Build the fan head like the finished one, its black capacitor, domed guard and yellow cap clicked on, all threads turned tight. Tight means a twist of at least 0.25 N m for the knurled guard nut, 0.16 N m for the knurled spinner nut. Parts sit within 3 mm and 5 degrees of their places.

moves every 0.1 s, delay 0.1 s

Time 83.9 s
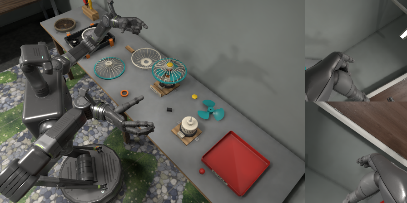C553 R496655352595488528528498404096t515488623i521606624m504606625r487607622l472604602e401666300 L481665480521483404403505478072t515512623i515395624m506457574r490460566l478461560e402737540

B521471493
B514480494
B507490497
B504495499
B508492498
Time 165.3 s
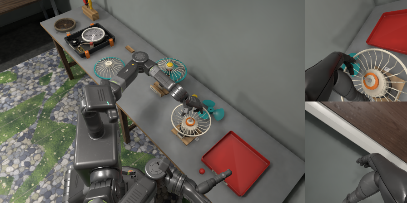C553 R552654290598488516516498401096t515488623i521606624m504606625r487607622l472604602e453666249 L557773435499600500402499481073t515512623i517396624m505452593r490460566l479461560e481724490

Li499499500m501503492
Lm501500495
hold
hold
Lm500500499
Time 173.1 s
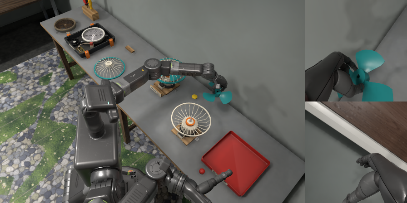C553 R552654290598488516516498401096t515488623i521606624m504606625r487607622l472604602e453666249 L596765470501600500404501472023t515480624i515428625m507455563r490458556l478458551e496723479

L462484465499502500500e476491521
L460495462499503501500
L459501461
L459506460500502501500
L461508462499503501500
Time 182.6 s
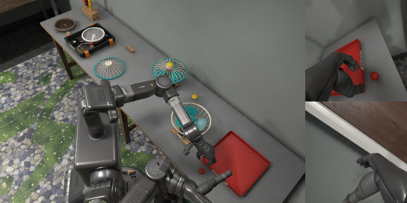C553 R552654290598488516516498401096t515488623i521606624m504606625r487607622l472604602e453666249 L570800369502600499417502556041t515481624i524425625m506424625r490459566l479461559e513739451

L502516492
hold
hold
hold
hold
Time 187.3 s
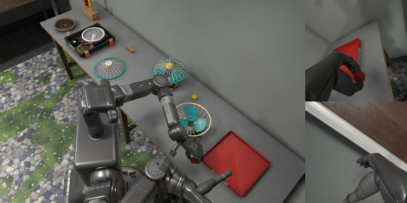C553 R552654290598488516516498401096t515488623i521606624m504606625r487607622l472604602e453666249 L553789376510599496408511537024t515474624i523434625m506435625r490458556l478459551e506739464

L482467540499487499500
L486470544500487500500e479481529
L490473547500487501500e476480529
L495477550500487502500e473481529
L499482551501487504500
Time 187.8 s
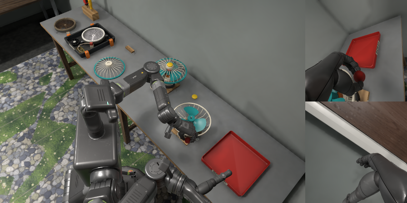C553 R552654290598488516516498401096t515488623i521606624m504606625r487607622l472604602e453666249 L546774399512599497402512514024t515474624i523434625m506435625r490458556l478459551e493730481

L504485553501487505500
L508491554501487505500
L513498553500487505500
L518503551500487505500
L519507545500488504500
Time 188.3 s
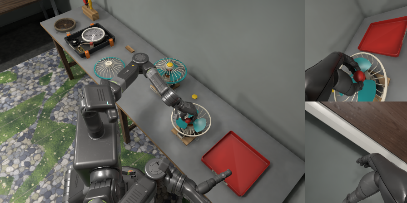C553 R552654290598488516516498401096t515488623i521606624m504606625r487607622l472604602e453666249 L551770428503600500401503490024t515474624i523434625m506435625r490458556l478459551e480726491

L518510536500490503500e493500504
L513508523500494502500e498499501
L506503509
L501500502501499500500
L500499500
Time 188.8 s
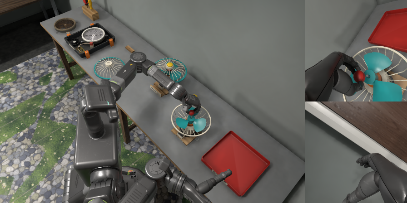C553 R552654290598488516516498401096t515488623i521606624m504606625r487607622l472604602e453666249 L556773438500600500402500480024t515474624i523434625m506435625r490458556l478459551e478726492

hold
L501502495
L501508489500500499500
L502510488
L501509493
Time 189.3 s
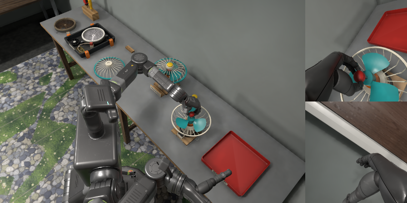C553 R552654290598488516516498401096t515488623i521606624m504606625r487607622l472604602e453666249 L557776435501600500402501480024t515474624i523434625m506435625r490458556l478459551e480728490

L501507498
L500508500
L499507501
hold
hold
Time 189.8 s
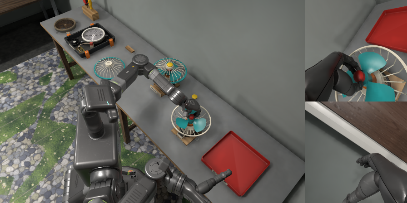C553 R552654290598488516516498401096t515488623i521606624m504606625r487607622l472604602e453666249 L557779435501600500402501480024t515474624i523433625m506435625r490458556l478459551e480729490

L500502500
hold
L500502500500504500500t500485496
L500502500500511500500
L500502500500521501500
L499502500500533501500
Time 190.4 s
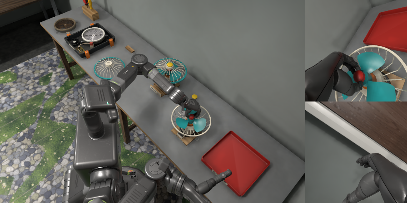C553 R552654290598488516516498401096t515488623i521606624m504606625r487607622l472604602e453666249 L557779434501600500400501495024t515474624i523434625m506435625r490458556l478459551e478729492

L499502500500541501500e485493508
L499502500499542500500
L499502500499541500500
L499502501500540500500
L499502500500541500500
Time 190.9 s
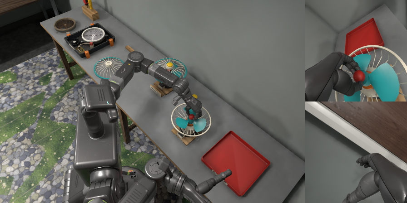C553 R552654290598488516516498401096t515488623i521606624m504606625r487607622l472604602e453666249 L557779434501600500423501564024t514473624i523433625m506435625r490458556l478459551e474728493

L499502500500542501500
L499502501500541501500t500490498i500506499m500505499
L499502501499532500500t500497500i500502500m500502500
L498502501499519500500t500501500i500499500m500499500
L498501500500503500500t500501500i499499500
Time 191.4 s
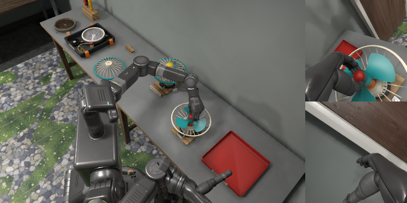C553 R552654290598488516516498401096t515488623i521606624m504606625r487607622l472604602e453666249 L557779434501600499473501596026t514474624i524432626m506434626r490458556l478459551e483731488

L499501501501488501500t500502500i500498500m500498500
L499500501500473501500t500502500i500497500m500498500e485491510
L500498500500462500500t501504500i500495500m500495500r500501502l500501501
L500497500500458499500m500494499r500501504l500501503
L500497499500459499500i500498500m500496500
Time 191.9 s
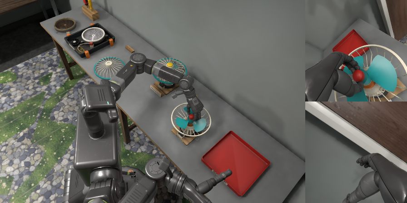C553 R552654291598488516516498401096t515488623i521606624m504606625r487607622l472604602e453666249 L557779435500600500424500565037t515479624i523427626m506427625r490459559l478460553e475728493

L500498499500461500500m500499500r500501506l501501505
L500499499500460500500r500501505
L501500500499458500500r500501505l500500503
L501499500499455500500r500500502l500500502
L501499500500451500500r500500502l500500502
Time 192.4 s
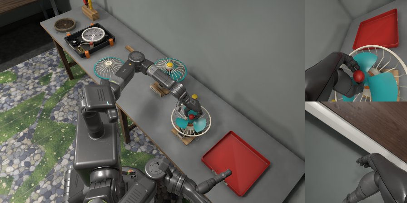C553 R552654290598488516516498401096t515488623i521606624m504606625r487607622l472604602e453666249 L557779434500600499400500494037t515479624i524427626m506427625r490460565l478460558e477727492

L501499499501447500500
L502499499501445500500
L501499500500446500500
L500500500500445501500l501501501e540503464
L500501500500445501500t500496500i500505500m500504500e537486465
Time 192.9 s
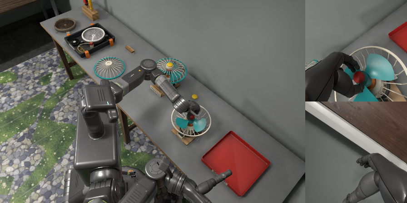C553 R552654290598488516516498401096t515488623i521606624m504606625r487607622l472604602e453666249 L557779434501600499451500413037t515479624i524427626m506427625r490460566l479461559e496731478

L500500500501445501500t500495500i500506500m500505500e535473463
L500498500501449501500i500506500m500505500e527471468
L500497500501463501500t500501500i500506500m500505500e517480477
L500499501500481500500i500506500m500505500
L499499501500499500500t501500500i500502500m500501500
